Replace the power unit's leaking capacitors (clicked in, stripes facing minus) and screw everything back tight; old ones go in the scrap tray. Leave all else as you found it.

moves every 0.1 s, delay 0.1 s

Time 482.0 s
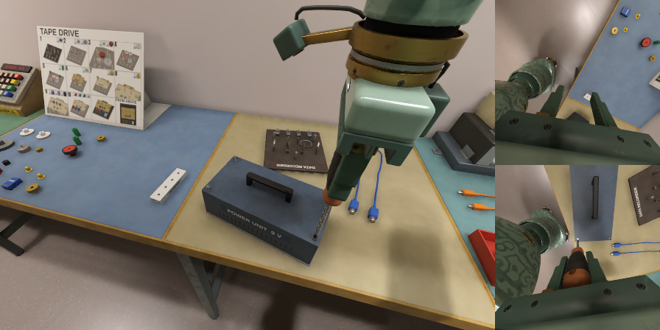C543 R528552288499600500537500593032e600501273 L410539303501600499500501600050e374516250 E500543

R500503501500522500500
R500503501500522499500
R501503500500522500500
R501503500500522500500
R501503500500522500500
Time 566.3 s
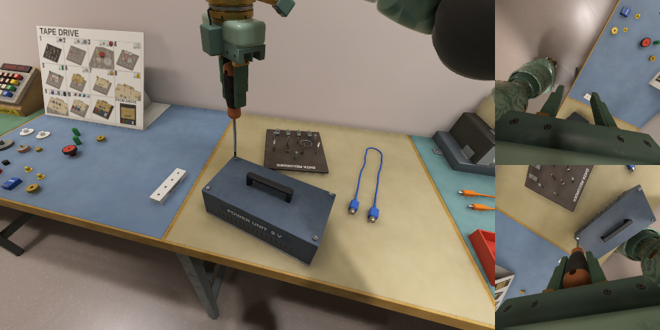C543 R495551338500600501556501417032e547507288 L410539303501600499500501600050e374515250 E500543

R503493498500496500500
R507494496500490500500
R518494490500476499500
R529493484500462499500
R534494480500454500500
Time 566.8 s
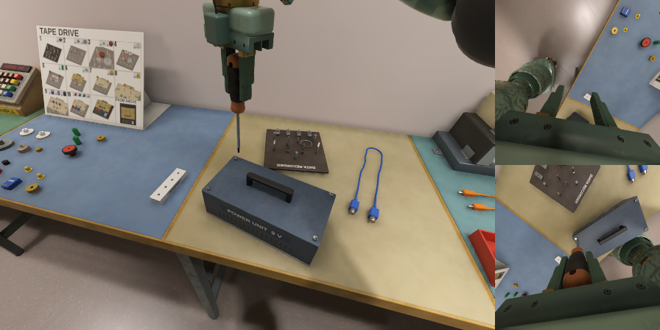C543 R498547336500600501570500428032e551504287 L410539303501600499500501600050e374516250 E500543

R535496479500452500500
R534498479500452500500
R534499479500452499500
R535499479500453499500
R535500479499453499500
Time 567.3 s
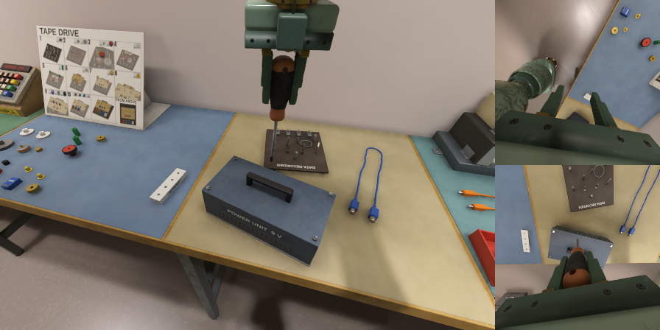C543 R516545326500600501600500505032e575500284 L410539303501600499500501600050e374516250 E500543

R534500479499452499500
R534501479500452500500
R535501479500452500500
R534501480500454499500
R527501484500464499500
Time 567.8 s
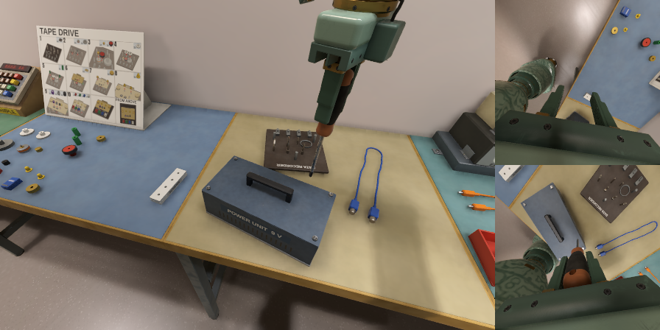C543 R534546315499600501561500579032e595500276 L410539303501600499500501600050e374516250 E500543

R517502489499476499500
R508501494499488500500
hold
R501499499500499500500
hold
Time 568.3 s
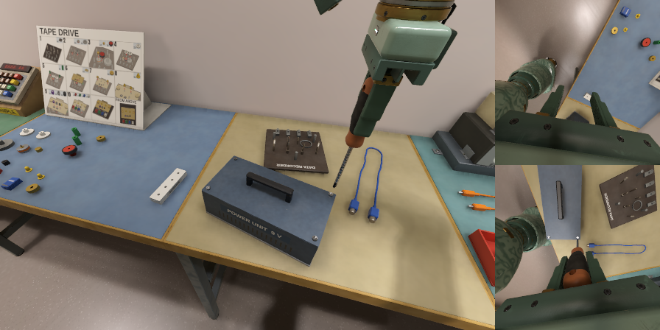C543 R542546311500600500527500596032e602500271 L410539303501600499500501600050e374516250 E500543

hold
R500499500500490500500
R499499499501477500500
R499501499501462500500
R500503498500452500500
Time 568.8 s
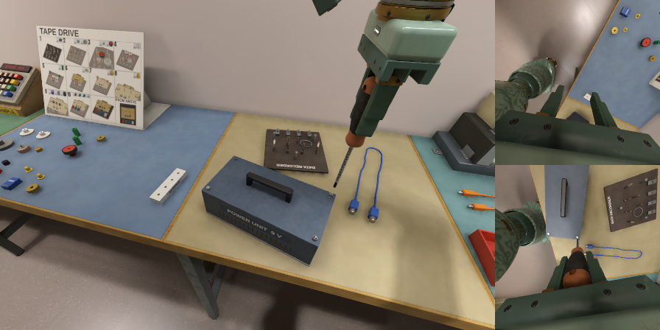C543 R542546311500600500511500599032e602500271 L410539303501600499500501600050e374516250 E500543

R501504499500447500500
R501504499500446500500
R501503498501446499500
R501503498501448499500
R501503499500457500500
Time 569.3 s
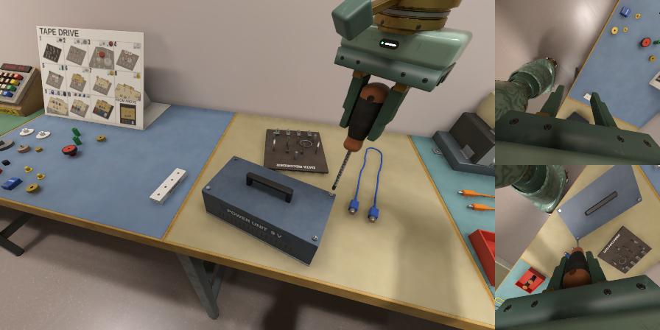C543 R542548310500600500427500569032e603501271 L410539303501600499500501600050e374516250 E500543

R501502500500468500500e500498498
R501501500500483500500
R500499499500494500500
hold
hold
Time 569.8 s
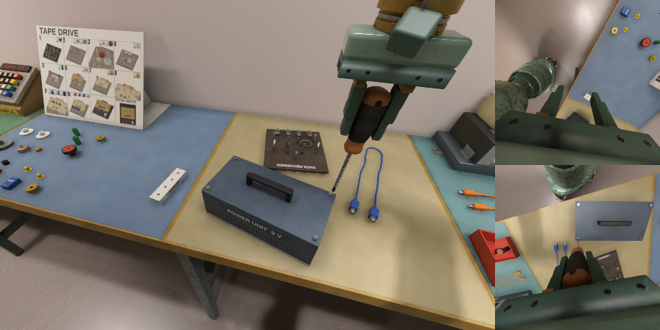C543 R542549310500600500404500527032e603500270 L410539303501600499500501600050e374515250 E500543

R499502499
R499504500
R499506500
R500507500500502500500
R500504499500511500500
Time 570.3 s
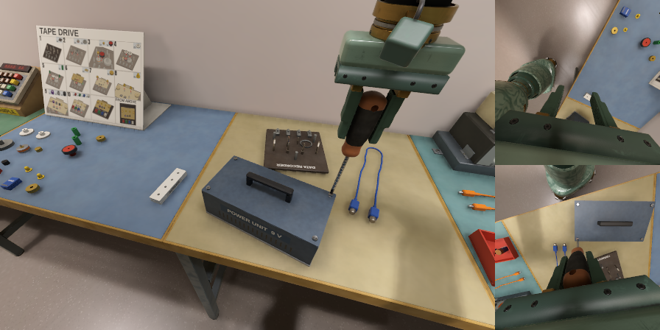C543 R542551310500600500404500527032e603501271 L410539303501600499500501600050e374515250 E500543

R500503499500523500500
R500503500500538500500
R500503500499549500500
R500503501500555500500
R500503501500557500500
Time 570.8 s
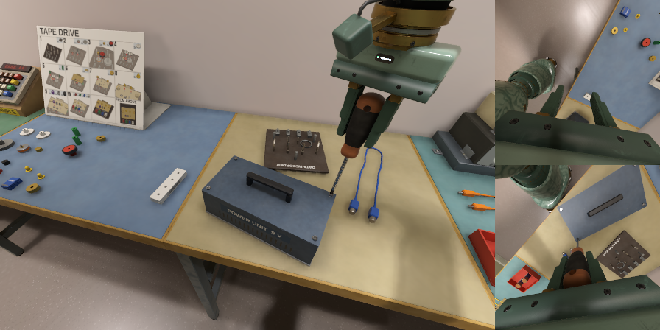C543 R542552310500600500436500577032e603502272 L410539303501600499500501600050e374515250 E500543

R500503501500557500500
R500503501500556500500
R501503501500556500500
R501503501500557500500
R501503501500557500500e501502501
